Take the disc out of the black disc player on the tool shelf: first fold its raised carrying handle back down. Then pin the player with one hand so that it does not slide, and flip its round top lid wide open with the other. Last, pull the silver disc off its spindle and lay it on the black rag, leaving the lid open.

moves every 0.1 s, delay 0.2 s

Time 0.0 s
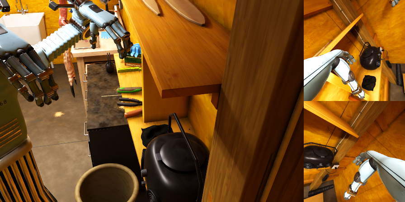C534 R432577379500600500583500444108t516523626i525655627m507655627r489656622l472656603e347552349 L462592464500600500417500556108t516477626i525345627m506345627r489344622l472344603e423598540

hold
Lt507496501i500496499m500499500
Lt536473500i501482492m500487499r500495499l500499499
Lt559442483i502468480m499463490r498480493l496495495
Lt554417457i503461468m499455482r495467484l491490489
Lt515413438i503470469m498455468r493463476l486483479
Lt483436450m499474476r494472475l487483477
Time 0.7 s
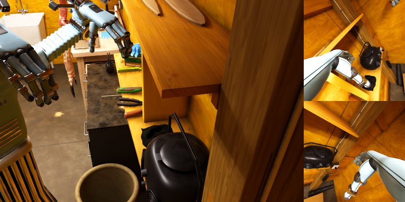C534 R432577379500600500583500444108t516523626i525655627m507655627r489656622l472656603e347552349 L462592464500600500417500556104t565439621i526319614m506319623r488331619l470343602e423598540

Lt480469475i501494490m499490488r497488486l492492488
Lt490492495i501500500m500501501r499495493l497497495
Lt496503508i502507511m500531528r500512514l499501501
Lt489508516i502522528m500604537r504565539l503530523
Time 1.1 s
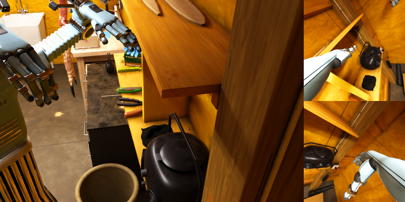C534 R432577379500600500583500444108t516523626i525655627m507655627r489656622l472656603e347552349 L462592464500600500417500556056t565363563i529296588m505285597r481298593l457329585e423598540

Lt480513519i502529531m501642489r508627516l515586522
Lt476513514i502523522m501614447r509625459l521608481
Lt481511510r504576433l514577447
Lt491505503i500508506m500509474l508528450
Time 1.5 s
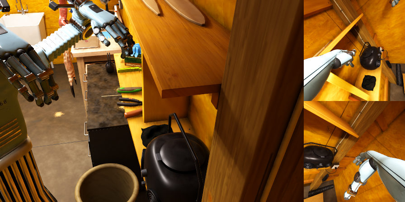C534 R432577379500600500583500444108t516523626i525655627m507655627r489656622l472656603e347552349 L462592464500600500417500556000t550373581i531321618m505415618r488398627l469390614e423598540

Lt496503501i499506505m500502491r500502484l504503482
Lm500500493r500499496l502500497
L502504496500499499500t498501499i500502502m500499494r500499498l501500497
L505510489499497498500l501500497
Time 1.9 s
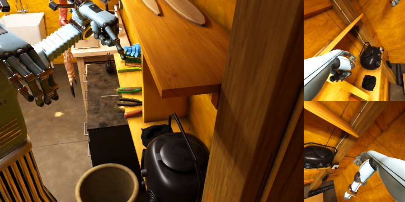C534 R432577379500600500583500444108t516523626i525655627m507655627r489656622l472656603e347552349 L462592464500600500417500556000t536381586i532332626m506438574r490442565l479443560e423598540

L510518480498494497500r500500499
L515525472497491496500l500500499
R499500499 L518529466497490495500
L520531464497490494500
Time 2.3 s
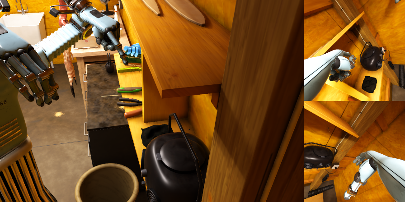C534 R432577379500600500583500444108t516523626i525655627m507655627r489656622l472656603e347552349 L465598458503600498413504550000t534381585i532333627m506437569r491442563l479443557e422595540

L520532464497490494500
L520532464496490493500
L520532464497490493500e497443452
L520533463497490494500e506452438
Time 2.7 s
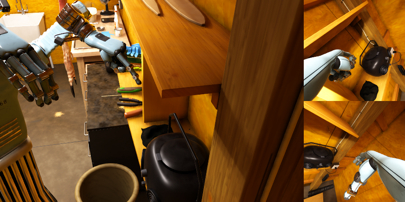C534 R432577379500600500583500444108t516523626i525655627m507655627r489656622l472656603e347552349 L475612443511599497407512535000t534381585i532333627m506437569r491442563l478443557e419575530

L520532463497490494500e517472435
L520530464498491494500e526493439
L517525471498493494500e525506451
L511518479498495496500e522514469
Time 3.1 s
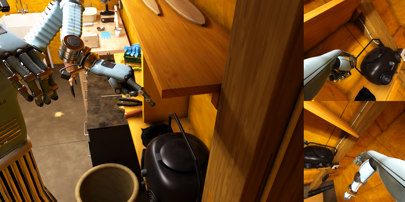C534 R432577378500600500583500444108t516523626i525655627m507655627r489656622l472656603e347552349 L484626427520598497404520520000t534381585i532333627m506437569r491442563l478443557e425561503

L506509489498497497500e517515486
L502503497e509508496
Le502502500
hold
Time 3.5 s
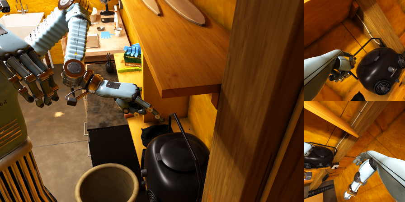C534 R432577378500600500583500444108t516523626i525655627m507655627r489656622l472656603e347552349 L489632420526597497404526513000t534381585i532333627m506437569r491442563l478443557e432566495

hold
L497498500500502500500
L492496503500505501500
L486492507500510501500
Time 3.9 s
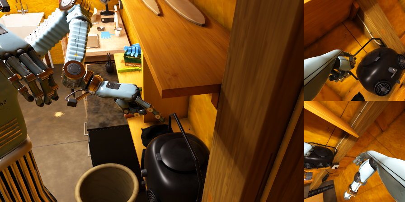C534 R432577379500600500583500445108t516523626i525655627m507655627r489656622l472656603e347552349 L489632420526597496404526513000t534381585i532333627m506437569r491442563l478443557e432566495

L480489509500514501500
L477488510500516502500
L476487510501517502500
L476487509501518502500
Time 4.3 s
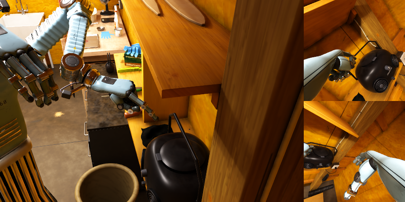C534 R432577379500600500583500445108t516523626i525655627m507655627r489656622l472656603e347552349 L482628422524597492408525529000t534381585i532333627m506437569r491442563l478443557e429568511

L477487509501518502500
L479488508501517502500
L480488507501516502500
L484490505500514501500
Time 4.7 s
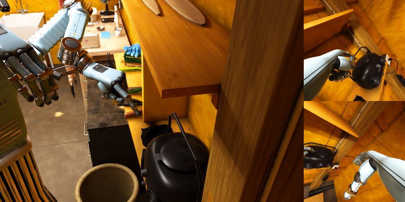C534 R432577379500600500583500445108t516523626i525655627m507655627r489656622l472656603e347552349 L472623426519597488418522553000t534381585i532333627m506437569r491442563l478443557e424578529

L489493503500510501500
L493496501500506501500
L497498500
hold
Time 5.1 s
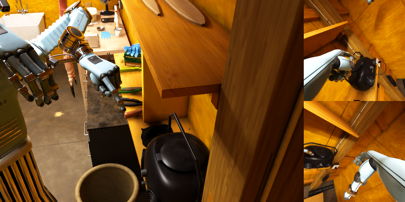C534 R432577379500600500583500444108t516523626i525655627m507655627r489656622l472656603e347552349 L465619428515598486429521567000t534381585i532333627m506437569r491442563l478443557e422586536

hold
hold
L500500501
L502500502500499500500
L504500505500497500500
